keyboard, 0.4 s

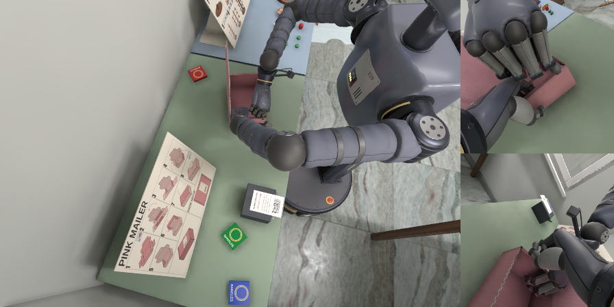R 115 881 536, -30 94 -15, 8 -13 -99, 0, tips 35 65 102, 20 42 63, 5 41 64, -10 38 58, -22 38 55. L 61 940 533, 0 100 5, -6 5 -100, 19, tips 16 -36 122, 21 -70 125, 4 -69 124, -13 -68 122, -28 -71 110. Base. Camera 973, 1 92 39, 100 -1 0

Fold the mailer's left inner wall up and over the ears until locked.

L> r1 s3 i1 x19 thumb -1 -3 -1 index 0 7 -2 middle 0 5 -1 ring 0 4 -1 little 0 3 0
